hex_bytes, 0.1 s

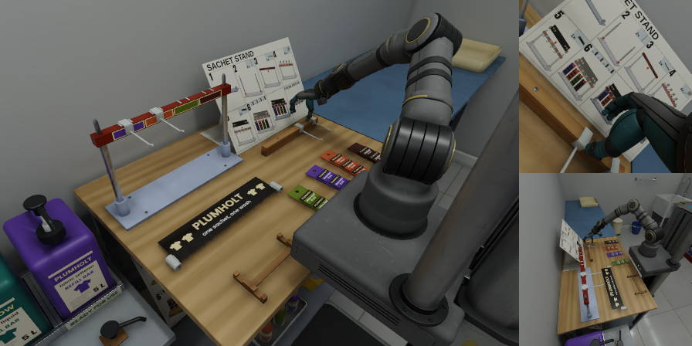R 166 547 1010, -9 99 8, -74 -12 66, 52, tips 13 7 104, 17 71 105, 3 72 105. Base. Camera 628, 3 63 78, 100 -4 0

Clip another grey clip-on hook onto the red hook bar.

8088007FE80080080059A800800800800800800800800800800800800
